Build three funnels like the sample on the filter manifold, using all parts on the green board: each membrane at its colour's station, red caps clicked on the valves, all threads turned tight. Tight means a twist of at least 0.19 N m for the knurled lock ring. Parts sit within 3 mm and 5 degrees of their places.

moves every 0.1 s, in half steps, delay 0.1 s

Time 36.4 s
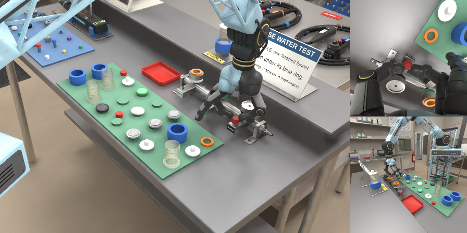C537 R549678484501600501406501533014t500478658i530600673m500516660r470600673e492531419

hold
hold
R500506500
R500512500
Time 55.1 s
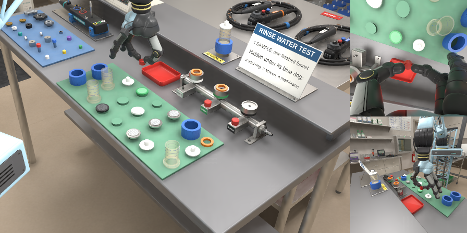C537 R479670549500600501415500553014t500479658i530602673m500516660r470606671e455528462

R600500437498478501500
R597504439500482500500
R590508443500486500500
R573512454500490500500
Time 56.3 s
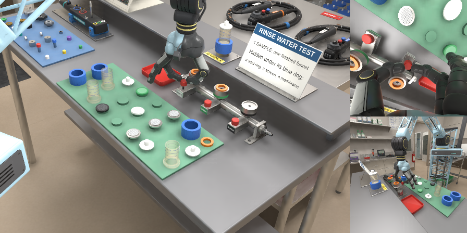C537 R511676528501600500406500533014t500479658i530600673m500516660r470600673e474531448

R498506501
R498510501
R498512501
R500510500
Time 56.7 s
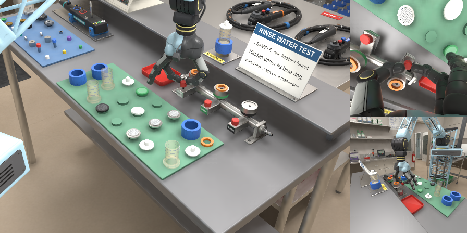C537 R511677528501600500406500533014t500479658i530600673m500516660r470600673e474531448

R500508500
R500506500
hold
hold
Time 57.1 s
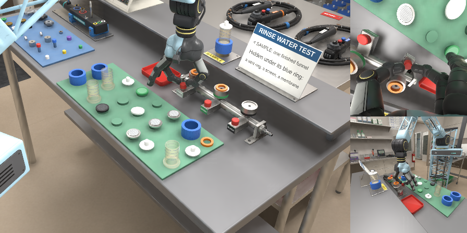C537 R511678528501600500406500533014t500479658i530600673m500516660r470600673e475532449

hold
R500506500
R500514500
R500518500
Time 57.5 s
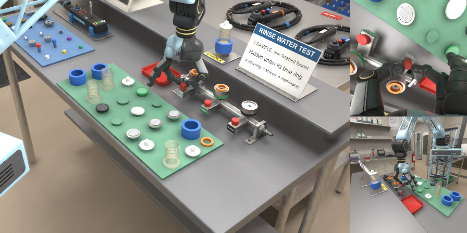C537 R511679528501600500406500533014t500479658i530600673m500516660r470600673e475533449

R500516500
R500518500
R500520500
hold
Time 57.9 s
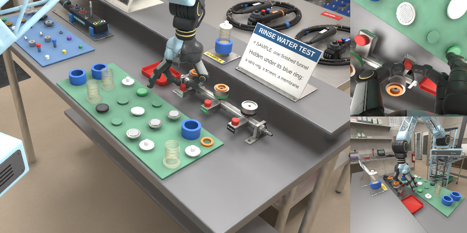C537 R511680528501600501406501533015t500479657i530600673m500517659r470600673e475534449

R498516501
R498510501
R498502501
R500498500
R500496500
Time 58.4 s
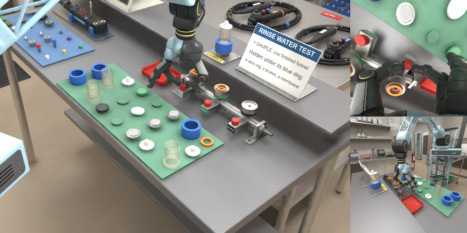C537 R511680528501600500406501533014t500479658i530600673m500516659r470600673e475533449

R500496500
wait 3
Rt500503499
Rt500501499m500498499
Rt500499500m500501500
R500500500
Rt500498500m500502500
Rt500497500i500509495m500505500r500509495
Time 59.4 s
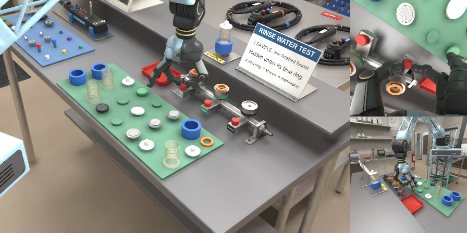C537 R511679528501600500406500533015t500478658i530600673m500517660r470600673e475533449

Rt500496500i500516490m500506500r500516490
Rt500501500i500519488m500501500r500518488
R499492498501500502500t500499500i500515489m500503500r500515490
R499486494501502502500t500496500i500509493m500505500r500510493
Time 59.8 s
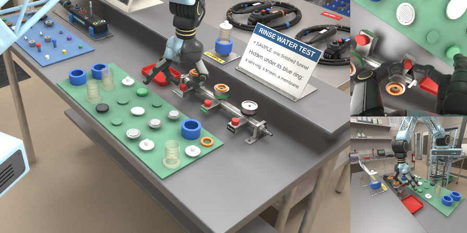C537 R511680528501600500406500533021t500476658i530617663m500521660r470616663e475533449

R496484475501512502500t500491500i500505496m500509500r500506496
R490492456501522502500t500491500i500503497m500509500r500502498
R485498429501536502500
R482502410500546500500r500502498
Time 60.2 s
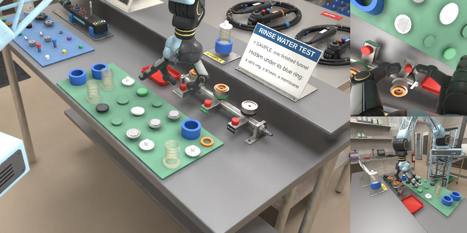C537 R509677522499600501410499543037t500469658i530623658m500529660r470623659e474529446

R480506404498548501500i500505496
R481510413499544503500i500505496r500504496
R488514434501532502500
R493516456501520502500
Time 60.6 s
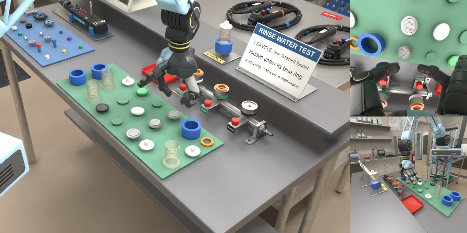C537 R505679504499600502428498569041t500467658i530623658m500531660r470622659e471520440

R494516480499510503500r500504496
R499516494r500503497
hold
hold
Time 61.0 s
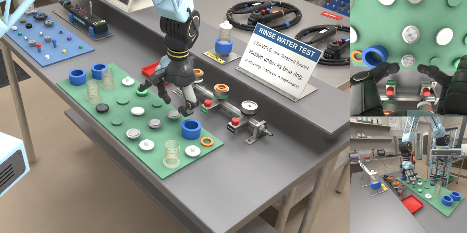C537 R505682500498600502432497574041t500466658i530624657m500531660r470621660e471519439

hold
Rr500503497
hold
R500500500502494499500
R500500500502490499500r500503497
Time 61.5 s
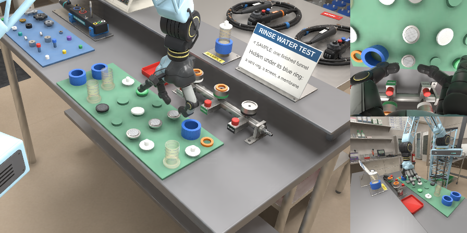C537 R505682500498600502432497573041t500466658i530625657m500531660r470620661e471520439

R500500500500480500500
R500500500498468501500
R500500500500454500500r500503497
R502500499500444500500
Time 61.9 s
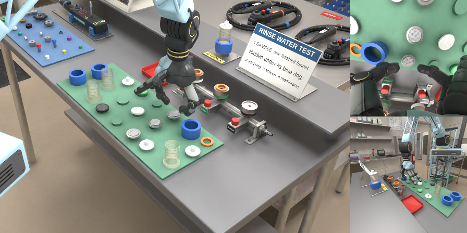C537 R505682500498600502420497561041t500467658i530625657m500531660r470619662e473520438

R497500499500436500500r500506494
R500500500500432500500r500507494
R500500500500430500500
R500500500500430500500r500503497
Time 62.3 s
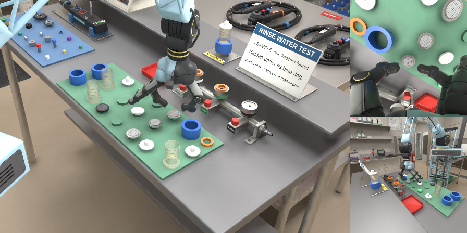C537 R505682500498600501402498520041t500467658i530625657m500531660r470620661e478522434

R500500500500430500500r500503497
R500500500500430500500e520510482
R499500498500432500500r500503497
R497502499500436500500r500505496
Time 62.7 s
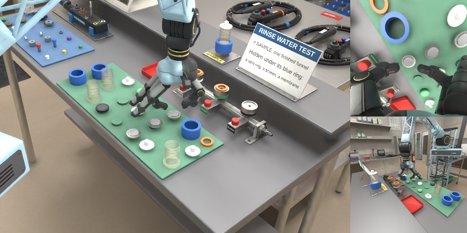C537 R505682500498600499404498470041t500467658i530625657m500531660r470621660e482524429

R500500500500448500500
R500500500500458500500
R500500500502472499500r500501499
R497500499500482500500
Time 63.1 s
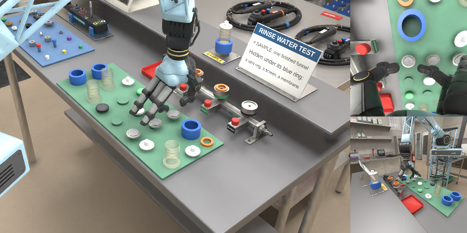C537 R505682500499600498421498439041t500467658i530625657m500531660r470625657e486526426

R498500501500492500500
hold
hold
hold
R500508500
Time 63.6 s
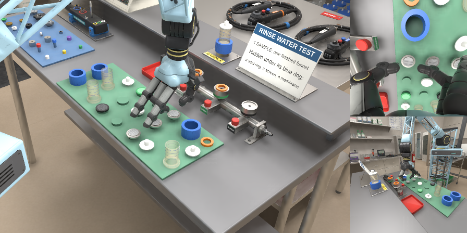C537 R504682500499600499424498435041t500467658i530625657m500531660r470625657e487527426

R500520500
R500528500501500502500
R500526500
R500518500
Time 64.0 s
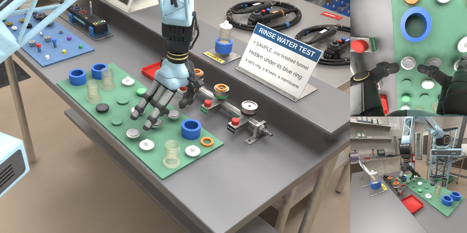C537 R504686500498600499424498435041t500467658i530625657m500531660r470625657e488529427

R500512500t500503500m500498500
Rt500506500m500494500
R500504500t500509500m500491500
Rt500511500m500489500
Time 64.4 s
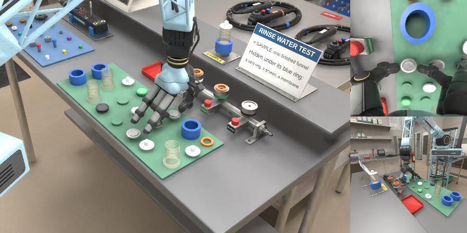C537 R505688500498600499424498435038t500469658i530625657m500529660r470625657e489531428

Rt500500499i500499500m500498499r500499501
Rt500501498i500496504m500495497r500495505
R499504498i500493506m500495496r500493506
Rt500504498i500492506m500493497r500492507
